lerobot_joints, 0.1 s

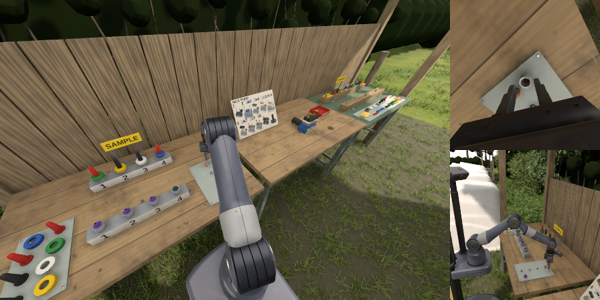R joints 18 62 53 0 65 6, 630 -185 904, -1 0 -100, -41 -91 0, 39. Torso joints 546. Base. Camera 12 107 1579, 62 -41 -67, -55 -84 0
{"j1.pos": 18.0, "j2.pos": 62.1, "j3.pos": 53.1, "j4.pos": 0.1, "j5.pos": 65.2, "j6.pos": 5.9, "grip.pos": 35, "t1.pos": 546.0, "forward.pos": 0.0, "left.pos": 0.0, "turn_left.pos": 0.0}

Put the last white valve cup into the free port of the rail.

{"j1.pos": 18.0, "j2.pos": 62.7, "j3.pos": 54.0, "j4.pos": -0.1, "j5.pos": 63.2, "j6.pos": 7.1, "grip.pos": 35, "t1.pos": 545.9, "forward.pos": -0.1, "left.pos": -0.1, "turn_left.pos": 0.0}
